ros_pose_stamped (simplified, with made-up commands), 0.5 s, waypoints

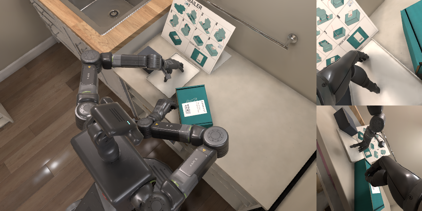R 376 127 875, 56 -10 -82, 69 61 39, 0, tips 14 41 124, 21 51 125, 4 50 125, -12 51 122, -28 53 109. L 553 305 797, 1 -1 -100, -100 9 -1, 96, tips 15 12 123, 21 -106 124, 4 -107 125, -13 -107 121, -28 -104 102. Base. Camera 65 -318 1979, 22 40 -89, 78 -63 -9
right_pose: {position: {x: 0.3760, y: 0.1267, z: 0.8747}, orientation: {x: 0.436, y: 0.850, z: 0.085, w: 0.284}}
right_gripper: {position: 0.0000}
right_thumb: {thumb_x: 0.0142, thumb_y: 0.0410, thumb_z: 0.1236}
right_index: {index_x: 0.0211, index_y: 0.0507, index_z: 0.1254}
right_middle: {middle_x: 0.0040, middle_y: 0.0496, middle_z: 0.1253}
right_ring: {ring_x: -0.0124, ring_y: 0.0505, ring_z: 0.1217}
right_little: {little_x: -0.0276, little_y: 0.0528, little_z: 0.1093}
left_pose: {position: {x: 0.5535, y: 0.3053, z: 0.7970}, orientation: {x: -0.676, y: 0.737, z: -0.007, w: 0.002}}
left_gripper: {position: 0.0960}
left_thumb: {thumb_x: 0.0147, thumb_y: 0.0122, thumb_z: 0.1230}
left_index: {index_x: 0.0214, index_y: -0.1060, index_z: 0.1239}
left_middle: {middle_x: 0.0042, middle_y: -0.1071, middle_z: 0.1250}
left_ring: {ring_x: -0.0127, ring_y: -0.1069, ring_z: 0.1213}
left_little: {little_x: -0.0280, little_y: -0.1042, little_z: 0.1023}
base: {forward: 0.0000, left: 0.0000, turn_left: 0.000}

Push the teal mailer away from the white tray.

right_pose: {position: {x: 0.3900, y: 0.1377, z: 0.8109}, orientation: {x: 0.439, y: 0.820, z: 0.116, w: 0.347}}
right_thumb: {thumb_x: 0.0152, thumb_y: 0.0439, thumb_z: 0.1226}
right_index: {index_x: 0.0203, index_y: 0.0477, index_z: 0.1243}
right_middle: {middle_x: 0.0041, middle_y: 0.0490, middle_z: 0.1250}
right_ring: {ring_x: -0.0124, ring_y: 0.0510, ring_z: 0.1217}
right_little: {little_x: -0.0277, little_y: 0.0536, little_z: 0.1093}
left_pose: {position: {x: 0.5524, y: 0.3052, z: 0.7938}, orientation: {x: -0.677, y: 0.736, z: -0.002, w: -0.003}}
left_thumb: {thumb_x: 0.0148, thumb_y: 0.0126, thumb_z: 0.1230}
left_middle: {middle_x: 0.0041, middle_y: -0.1060, middle_z: 0.1260}
left_ring: {ring_x: -0.0126, ring_y: -0.1071, ring_z: 0.1213}
left_little: {little_x: -0.0285, little_y: -0.1048, little_z: 0.1017}
